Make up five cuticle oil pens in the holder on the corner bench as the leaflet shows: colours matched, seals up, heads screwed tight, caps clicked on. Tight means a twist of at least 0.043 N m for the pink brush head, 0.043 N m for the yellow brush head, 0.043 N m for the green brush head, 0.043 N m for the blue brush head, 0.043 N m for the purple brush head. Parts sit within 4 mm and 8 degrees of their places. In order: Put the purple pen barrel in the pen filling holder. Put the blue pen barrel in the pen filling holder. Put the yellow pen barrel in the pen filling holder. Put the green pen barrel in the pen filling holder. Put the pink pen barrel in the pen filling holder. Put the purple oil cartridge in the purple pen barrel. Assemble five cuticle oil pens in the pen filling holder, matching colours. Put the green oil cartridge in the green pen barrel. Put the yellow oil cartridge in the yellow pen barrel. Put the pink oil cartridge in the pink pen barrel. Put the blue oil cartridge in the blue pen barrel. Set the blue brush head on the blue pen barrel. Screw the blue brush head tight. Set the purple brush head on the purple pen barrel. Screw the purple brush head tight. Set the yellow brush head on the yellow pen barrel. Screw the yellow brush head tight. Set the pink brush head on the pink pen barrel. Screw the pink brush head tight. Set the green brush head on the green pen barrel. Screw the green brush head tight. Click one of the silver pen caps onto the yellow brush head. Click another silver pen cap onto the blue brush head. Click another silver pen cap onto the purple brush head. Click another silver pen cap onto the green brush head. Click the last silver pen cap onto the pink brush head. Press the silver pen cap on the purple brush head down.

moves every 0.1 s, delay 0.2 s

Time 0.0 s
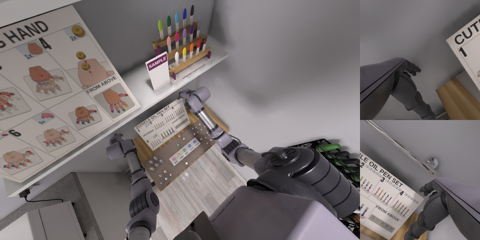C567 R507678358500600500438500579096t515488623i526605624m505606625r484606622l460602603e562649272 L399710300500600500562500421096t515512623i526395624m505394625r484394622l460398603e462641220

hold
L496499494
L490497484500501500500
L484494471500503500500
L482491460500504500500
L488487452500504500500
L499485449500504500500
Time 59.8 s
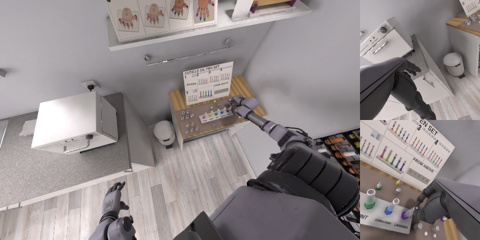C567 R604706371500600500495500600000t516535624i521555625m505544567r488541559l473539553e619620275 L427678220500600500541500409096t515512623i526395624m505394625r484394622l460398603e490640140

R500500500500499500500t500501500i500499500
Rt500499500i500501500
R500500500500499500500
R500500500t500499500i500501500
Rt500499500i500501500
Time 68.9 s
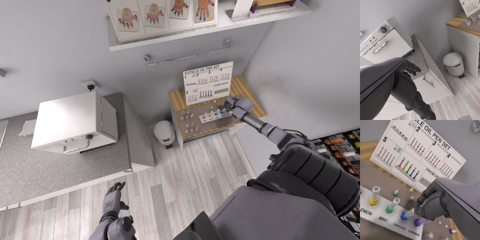C566 R594708371500600500480500598000t515541624i521551626m505544574r489540566l473538560e623625277 L431683222500600500542500409096t515512623i526395624m505394625r484394622l460398603e496644142

R510482507500499500500t501489500i501512501m500500502r500500502l500500502
R523479517500497500500t501484500i502518500m500500503r500500503
R535481526500495500500
R539486529500495500500i501509500
R538490528500495500500
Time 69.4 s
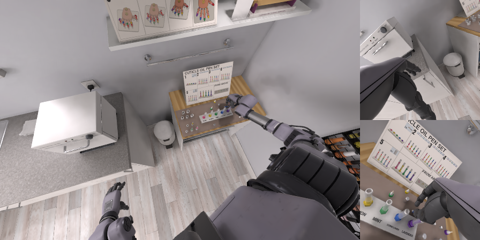C567 R595698371500600500480500598004t515532624i522560626m505544573r489540565l473538559e623614277 L427678220500600500541500409096t515512623i526395624m505394625r484394622l460398603e490640140

R529497522
R520501515500498500500
R509502506
hold
hold
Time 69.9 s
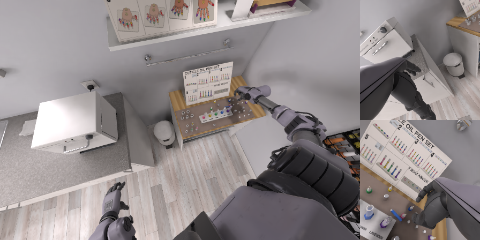C566 R615698387499600500472500596017t515524624i522568626m505544574r489540566l473538559e625613291 L431683222500600500542500409096t515512623i526395624m505394625r484394622l460398603e496644142

hold
R492499495t500501501i500498500
R482498489t500504501i500495500
R472500482
R464503477t500504499i500496499
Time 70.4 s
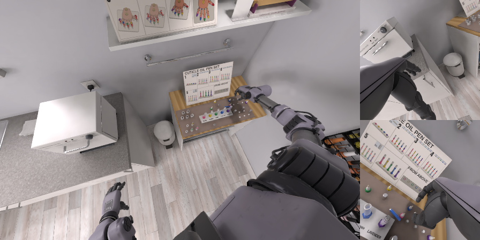C566 R615698387500600500471500596017t515524624i522568626m505544574r489540566l473538559e625613291 L431683222500600500542500409096t515512623i526395624m505394625r484394622l460398603e496644142

R458506473t500508498i499492498m500500498r500500498l500500499
R456508472t500501500i500501500m500499500r500500499l500500501
R456508472i500502501m500500501r500500501
R457508473m500500501r500500501l500500501
R457509472
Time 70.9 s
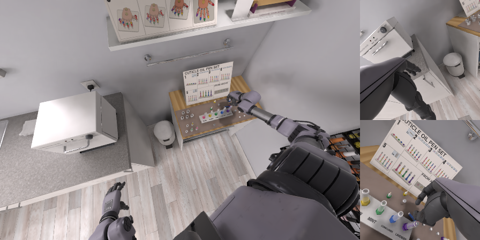C566 R596700374500600500471500596005t515532624i522560625m505543573r489540565l473538559e628617282 L431683222500600500542500409096t515512623i526395624m505394625r484394622l460398603e496644142

R455509472
R456509473
R456510472
R456510472
R456510472
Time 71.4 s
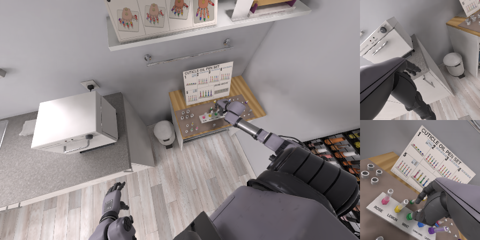C566 R573704360500600500471500596009t515529625i522563626m505543574r489540566l473538560e620631269 L431683222500600500542500409096t515512623i526395624m505394625r484394622l460398603e496644142

R457510473
R457511473
R456512472
R457512473
R461511475
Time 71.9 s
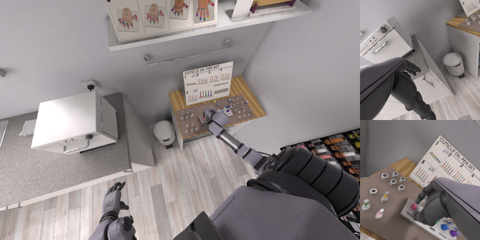C566 R550710344500600500471500596009t515529625i522563626m505543574r489540566l473538560e599646253 L431683222500600500542500409096t515512623i526395624m505394625r484394622l460398603e496644142

R464511477
R472510482
R481508488
R491504495
R497502498
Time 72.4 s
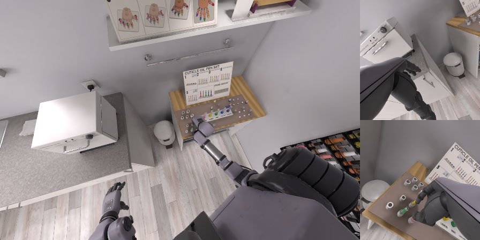C567 R526711329500600500472500596009t515529625i522563626m505543574r489540566l473538560e574648237 L426678220500600500541500409096t515512623i526395624m505394625r484394622l460398603e491640140

hold
hold
R501506500
R501511500t500503500i500498500
R501513500t500507500i500494500
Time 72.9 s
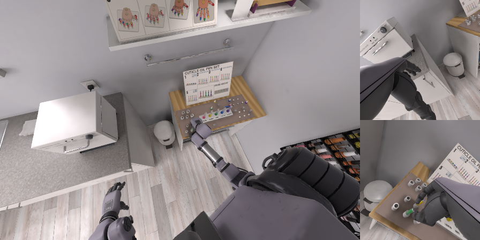C566 R528717330500600500471500596009t515529625i522563626m505543574r489540566l473538560e576652239 L431683222500600500542500409096t515512623i526395624m505394625r484394622l460398603e496644142

R500511501
Rt500506500i500494500
R500502501501499500500t500505500i500494500
R500500500t500501499i500498499
R500500499500499500500t501506498i500494497m500500499r500500499l500500499
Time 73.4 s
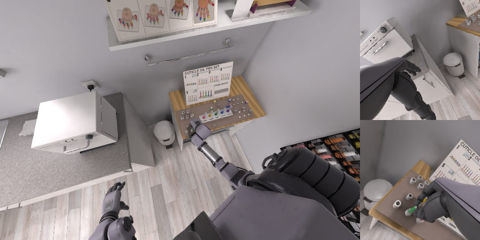C566 R528722330500600500471500596000t515536625i521558626m505543574r489540566l473538560e575652240 L431683222500600500542500409096t515512623i526395624m505394625r484394622l460398603e496644142

Rt501510496i499491496m500500497r500500497l500500497
Rt501513496i499489496
Rt502512496i499489496m500500497r500500497l500500497
Rm500500497r500500497l500500498
R500498500t503510497m500500497l500500498
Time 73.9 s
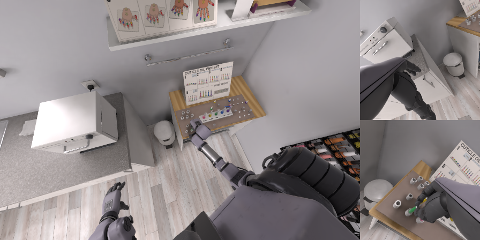C566 R528722330500600500470500595000t514538624i521556626m505543572r489540563l473538557e575652240 L431683222500600500542500409096t515512623i526395624m505394625r484394622l460398603e496644142

R501489500m500500497r500500497l500500498
R502479501
R507468505t504510497m500500497r500501497l500501498
R515461510
R527462518m500500497r500501498l500501498
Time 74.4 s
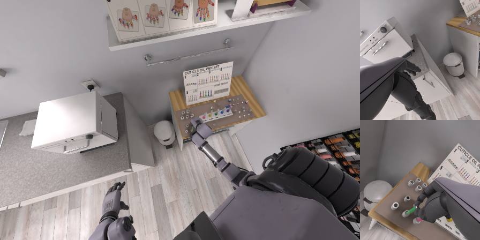C567 R525711328499600500471500596000t514538624i521556626m505544567r489540559l473538554e572648236 L426678220500600500541500409096t515512623i526395624m505394625r484394622l460398603e490640140

R536470525
R542476529
R543481530m500501498r500501499l500501499
R544485530
R545488531
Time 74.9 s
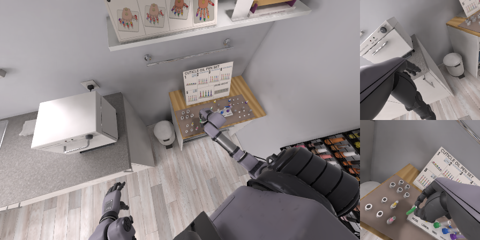C566 R545699342500600500470500595000t515537624i521556626m505544564r488541557l473539552e597648250 L431683222500600500542500409096t515512623i526395624m505394625r484394622l460398603e496644142

R545492531500500499500
R547494532
R543496530
R540498527
R531501520
